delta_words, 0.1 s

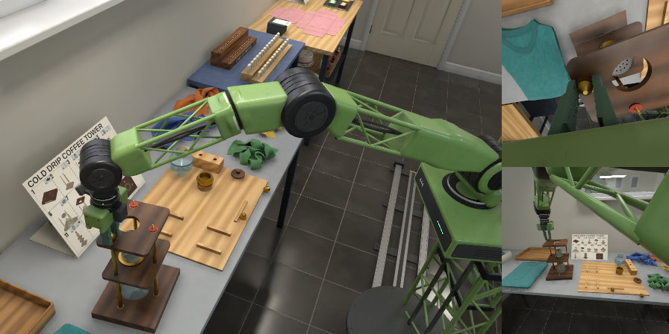R -259 871 747, 0 100 1, 30 -1 96, 23. Base. Camera 1189, 7 63 78, 99 -10 0

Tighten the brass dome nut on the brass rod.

R right 0 tipaway 0 close 22 B500500500
